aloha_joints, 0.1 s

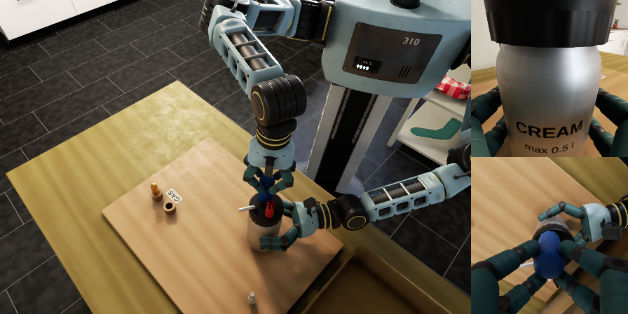R joints 117 37 -109 81 -69 91 121, 537 -203 246, 0 0 -100, -15 99 0, 19, tips 19 -17 130, 19 18 131, -19 13 130, -19 -10 131. L joints 58 7 -92 64 -133 -13 -75, 553 -198 79, 41 -91 -10, -91 -41 0, 70, tips 18 42 131, 19 -44 131, -19 -45 131, -19 42 131. Torso joints 688. Base. Camera 913 -150 793, -59 -19 -78, -31 95 0
[1.014, 0.123, -1.604, 1.117, -2.325, -0.227, -1.301, 0.63, 0.018, 0.042, 0.131, 0.019, -0.044, 0.131, -0.019, -0.045, 0.131, -0.019, 0.042, 0.131, 2.035, 0.641, -1.910, 1.405, -1.200, 1.586, 2.120, 0.17, 0.019, -0.017, 0.130, 0.019, 0.018, 0.131, -0.019, 0.013, 0.130, -0.019, -0.010, 0.131, 0.688, 0.000, 0.000, 0.000]

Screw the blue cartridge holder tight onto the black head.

[1.010, 0.125, -1.600, 1.122, -2.323, -0.223, -1.303, 0.49, 0.019, 0.014, 0.127, 0.020, -0.001, 0.120, -0.018, -0.003, 0.121, -0.018, -0.001, 0.120, 2.063, 0.630, -1.897, 1.383, -1.188, 1.628, 2.109, 0.48, 0.018, -0.036, 0.130, 0.019, 0.034, 0.131, -0.019, 0.035, 0.130, -0.019, -0.039, 0.129, 0.688, 0.000, 0.000, 0.000]
